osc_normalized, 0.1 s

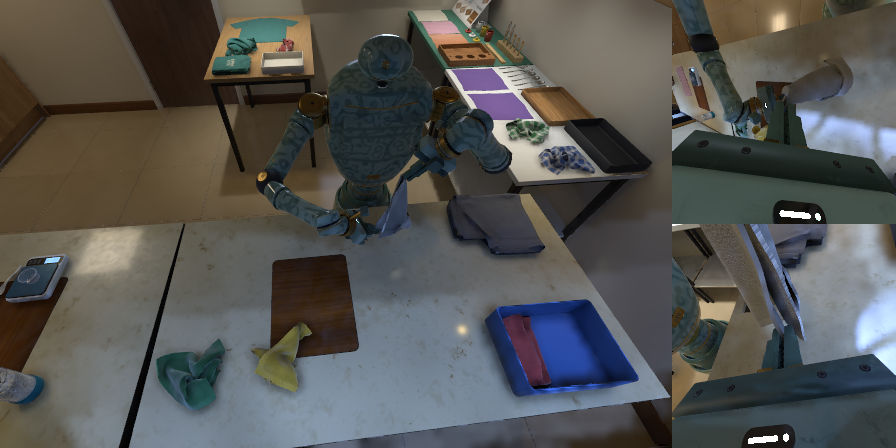R 503 -59 166, -25 77 -59, 95 31 0, 4. L 472 26 377, -16 -55 -82, 23 79 -57, 3. Base. Camera 1099 -236 981, -61 5 -79, 8 100 -1

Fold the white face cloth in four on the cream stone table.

[0.006, -0.008, 0.016, -0.009, -0.011, -0.020, 0.89, 0.008, 0.022, -0.008, 0.005, -0.001, 0.068, 0.97, 0.000, 0.000, 0.000]
